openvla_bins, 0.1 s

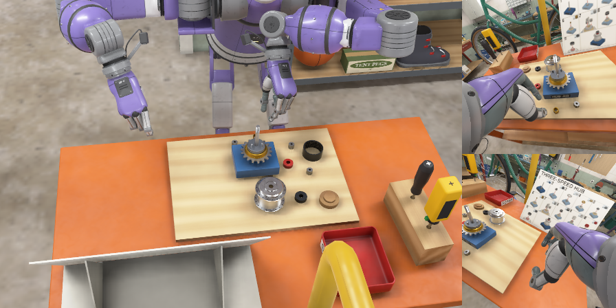R -195 -72 1336, 23 59 78, 27 73 -63, 33, tips 15 14 109, 15 81 110, 6 43 74, -10 40 66. L 96 -108 1462, -28 74 62, -49 -66 57, 12, tips 15 -28 124, 15 -65 126, 6 -44 74, -10 -40 66. Camera 1119, 2 -66 -75

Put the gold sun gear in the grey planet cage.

127 128 128 128 128 128 88 128 128 128 128 128 128 128 128 128 128 128 128 126 135 133 127 127 126 31 128 128 128 128 128 128 128 128 128 128 128 128
